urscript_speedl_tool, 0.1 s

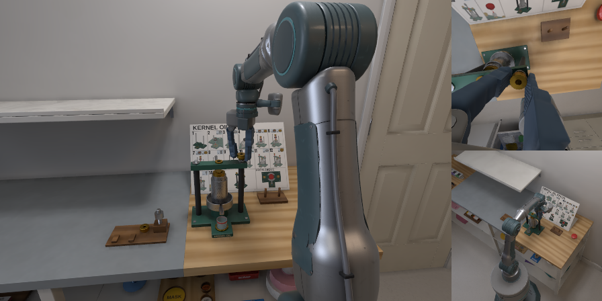R 63 285 716, 1 100 0, 94 -1 -33, 29. Base. Camera 515, 0 35 94, 100 1 0

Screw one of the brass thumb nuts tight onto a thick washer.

speedl(in_tool([-0.031, -0.006, 0.000, 0.02, -0.02, 2.23]), a=5)
rq_move(200)
set_base([0.000, 0.000, 0.00])
